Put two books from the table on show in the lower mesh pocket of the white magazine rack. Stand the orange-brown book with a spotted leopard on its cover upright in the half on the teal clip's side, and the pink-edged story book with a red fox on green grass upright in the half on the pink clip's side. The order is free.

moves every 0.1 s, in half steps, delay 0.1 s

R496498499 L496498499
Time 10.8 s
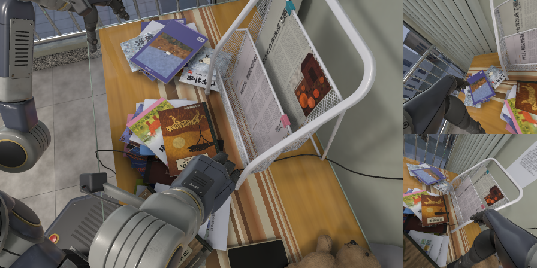C565 R496621279500600500552500586096t515488623i521606624m504606625r487607622l472604602e475631211 L442621375500600500448500415096t515512623i521394624m504394625r487393622l472396602e406624304

hold
R498498499i501500500r500489501l500498501
Ri502500500m501500500r500458494l502476507 L498500499
Rm502500500r502436467l506446496
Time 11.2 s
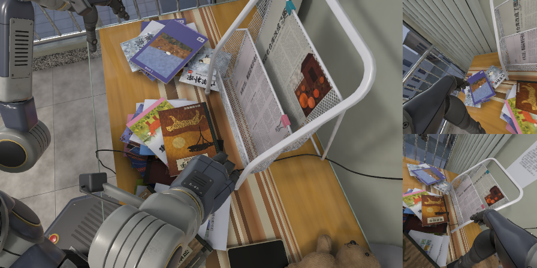C565 R496621279500600500552500586096t515488623i521606624m504606625r487605622l472604602e475631211 L442621375500600500448500415096t515512623i521394624m504394625r487393622l472396602e406624304

Rm502500500r503448447l507438468
Ri501500500r502475456l504461454
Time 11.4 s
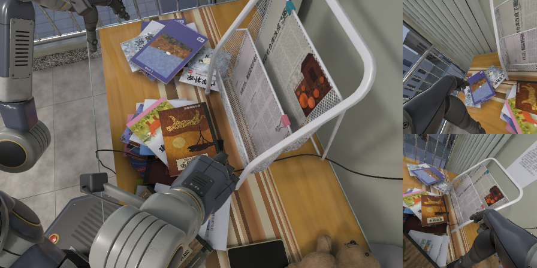C565 R496621279500600500552500586096t515488623i523605624m505606625r488564614l474578609e475631211 L443621375500600500448500415096t515512623i521394624m504394625r487393622l472396602e406624304

Rl502488462
hold
